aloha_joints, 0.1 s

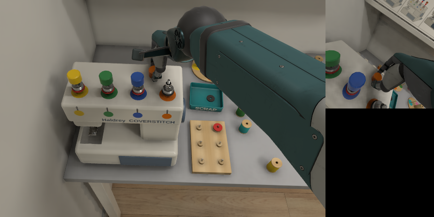R joints 24 14 94 32 18, 613 -220 251, 14 14 -98, 78 -62 3, 12, tips 15 28 124, 15 65 126, 7 45 63. Torso joints 470. Base. Camera 317 71 687, 38 -43 -82, -71 -71 4
[0.420, 0.240, 1.648, 0.557, 0.319, 0.13, 0.015, 0.028, 0.124, 0.015, 0.065, 0.126, 0.007, 0.045, 0.063, 0.470, 0.000, 0.000, 0.000]

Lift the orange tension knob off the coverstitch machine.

[0.419, 0.238, 1.649, 0.557, 0.320, 0.12, 0.015, 0.027, 0.124, 0.015, 0.066, 0.126, 0.007, 0.045, 0.063, 0.470, 0.000, 0.000, 0.000]
